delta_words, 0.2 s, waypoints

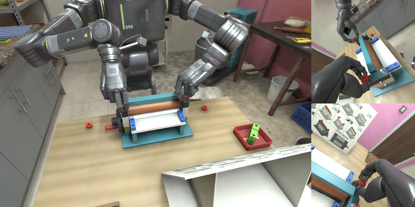R -112 371 441, 0 100 0, 20 0 -98, 17, tips 17 34 123, 24 65 125, 6 66 124, -10 41 57, -22 40 52. L 107 372 483, 0 100 0, 95 0 31, 16, tips 20 -34 124, 23 -66 125, 5 -62 124, -10 -41 58, -21 -40 52. Base. Camera 1429, -1 64 76, 100 1 0

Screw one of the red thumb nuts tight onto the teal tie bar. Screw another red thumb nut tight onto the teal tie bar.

R up 1 near 1 cw 4 close 15t499512496i498492498m500492498r500500500l500501499 L up 1 away 1 cw 4 tipleft 1 close 15t494485495i498512497m500507497r500499498l500499499 B500500500
